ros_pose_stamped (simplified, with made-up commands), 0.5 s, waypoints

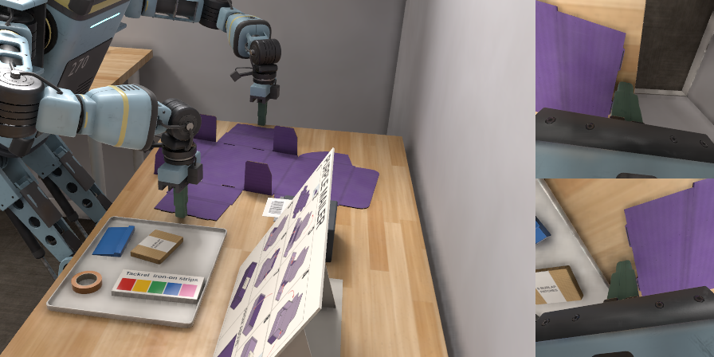R 467 -346 19, 1 0 -100, 12 99 0, 0. L 533 230 16, -1 -1 -100, 11 99 -1, 0. Base. Camera 815 -1403 656, -14 88 -45, 98 18 4
right_pose: {position: {x: 0.4667, y: -0.3462, z: 0.0189}, orientation: {x: 0.060, y: 0.998, z: -0.002, w: 0.003}}
right_gripper: {position: 0.0000}
left_pose: {position: {x: 0.5332, y: 0.2298, z: 0.0164}, orientation: {x: -0.056, y: -0.998, z: 0.003, w: 0.003}}
left_gripper: {position: 0.0000}
base: {forward: 0.0000, left: 0.0000, turn_left: 0.000}

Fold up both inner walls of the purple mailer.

right_pose: {position: {x: 0.4675, y: -0.3423, z: 0.0100}, orientation: {x: 0.060, y: 0.998, z: -0.002, w: 0.003}}
left_pose: {position: {x: 0.5328, y: 0.2249, z: 0.0085}, orientation: {x: -0.055, y: -0.998, z: 0.003, w: 0.002}}
base: {forward: 0.0000, left: -0.0002, turn_left: -0.001}
